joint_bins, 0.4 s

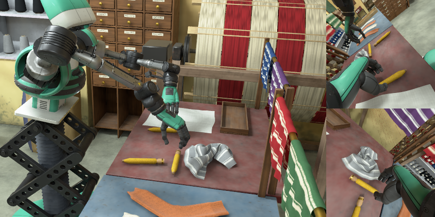R joints -29 134 19 111 72 -33 72, 556 -278 905, 0 0 -100, 100 -6 0, 37, tips 15 22 124, 21 73 125, 4 74 125, -12 75 122, -27 78 109. L joints 75 33 -68 92 91 -68 -35, 502 4 873, -1 1 -100, -5 100 1, 38, tips 15 -21 125, 21 -73 125, 4 -75 125, -12 -75 122, -27 -78 109. Torso joints 212. Base. Camera 598 -1417 1513, -7 92 -39, 100 9 3

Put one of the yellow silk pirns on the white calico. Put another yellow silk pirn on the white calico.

96 123 151 119 106 120 141 107 128 128 128 128 128 128 128 128 128 128 128 128 128 128 128 123 128 125 126 125 133 124 106 128 128 128 128 128 128 128 128 128 128 128 128 128 128 128 128 128 128 128
